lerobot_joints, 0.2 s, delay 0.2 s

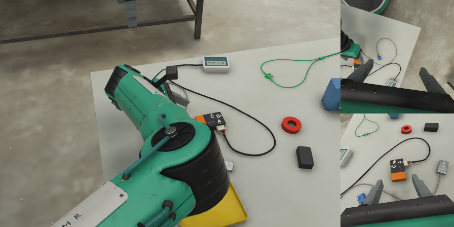R joints 95 -23 -114 76 -129 81 113, 580 257 65, 76 -4 -64, -5 -100 1, 69. L joints 133 77 -116 109 104 -102 31, 480 469 262, 0 0 -100, 0 100 0, 110. Torso joints 585. Camera 334 -309 719, 22 65 -73, 95 -32 1
{"right_j1.pos": 94.7, "right_j2.pos": -22.6, "right_j3.pos": -113.8, "right_j4.pos": 76.3, "right_j5.pos": -129.1, "right_j6.pos": 81.1, "right_j7.pos": 113.3, "right_grip.pos": 62, "left_j1.pos": 132.7, "left_j2.pos": 76.7, "left_j3.pos": -116.1, "left_j4.pos": 108.6, "left_j5.pos": 103.6, "left_j6.pos": -101.8, "left_j7.pos": 31.1, "left_grip.pos": 100, "t1.pos": 585.4}

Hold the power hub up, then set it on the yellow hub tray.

{"right_j1.pos": 92.8, "right_j2.pos": -22.8, "right_j3.pos": -113.8, "right_j4.pos": 74.9, "right_j5.pos": -130.7, "right_j6.pos": 82.0, "right_j7.pos": 113.1, "right_grip.pos": 62, "left_j1.pos": 132.7, "left_j2.pos": 76.7, "left_j3.pos": -116.1, "left_j4.pos": 108.6, "left_j5.pos": 103.6, "left_j6.pos": -101.8, "left_j7.pos": 31.1, "left_grip.pos": 100, "t1.pos": 585.4}
